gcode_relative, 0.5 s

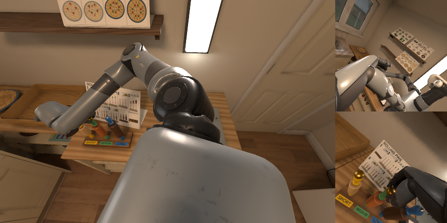R 580 -264 292, 0 1 -100, 30 -95 -1, 18, tips 15 30 123, 25 65 124, 6 64 124, -14 43 57. L 170 295 835, -27 -93 -24, -96 28 -1, 96, tips 17 13 122, 29 -106 123, 6 -107 125, -18 -107 121. Base. Head -71 54. Camera 74 -69 835, 19 -56 -81, -95 -32 0

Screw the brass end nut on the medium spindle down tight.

T1 G91 G1 X0.9 Y0.2 Z0.0 A0.0 B-0.1 C-4.7 S2.6
T1 M100 (thumb) 1.1 -0.2 0.1
